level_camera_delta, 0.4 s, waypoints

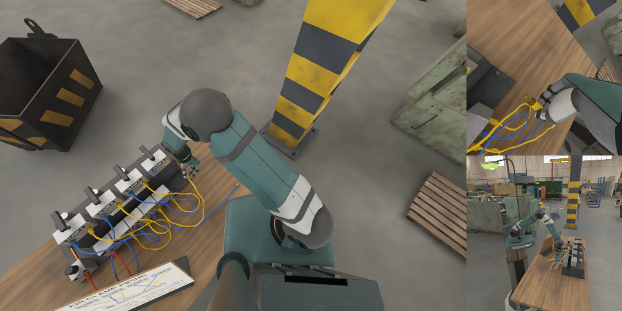R -216 781 294, -33 81 -49, 68 56 48, 8, tips 14 33 125, 22 57 126, 5 54 125. Base. Head 3 63. Camera 1811, 0 89 45, 100 0 0

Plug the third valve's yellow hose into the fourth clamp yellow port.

R430519539502482507492t503526490i498483493m500491496 B500500500
